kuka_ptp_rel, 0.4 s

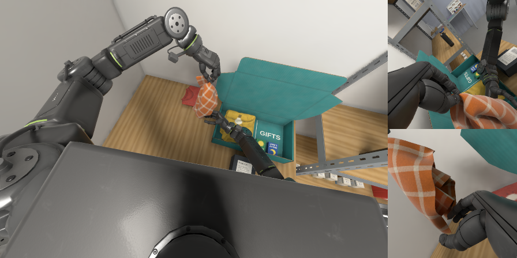R joints 8 19 -34 74 137 -44 -30, 436 7 999, -22 97 6, 97 22 0, 29, tips 13 20 104, 17 61 106, 4 62 105, -10 62 102, -23 63 92. L joints 68 33 -64 95 101 -70 -41, 488 18 1202, -2 -14 -99, 9 99 -14, 0, tips 12 -38 102, 17 -47 105, 3 -46 104, -11 -41 102, -23 -43 92. Torso joints 928. Base. Camera 113 11 1575, 40 7 -91, 18 -98 0

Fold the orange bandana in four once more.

R: PTP_REL {A1 -0.19, A2 -1.40, A3 -0.76, A4 0.60, A5 -1.23, A6 1.81, A7 0.25}
R: GRIP(28.6)
R: SET_thumb({thumb_x 0.0, thumb_y -1.2, thumb_z 0.9})
R: SET_index({index_x 0.0, index_y -1.3, index_z -0.7})
R: SET_middle({middle_x 0.0, middle_y -2.2, middle_z -0.5})
R: SET_ring({ring_x 0.0, ring_y -1.2, ring_z 0.0})
R: SET_little({little_x 0.0, little_y -1.0, little_z 0.0})
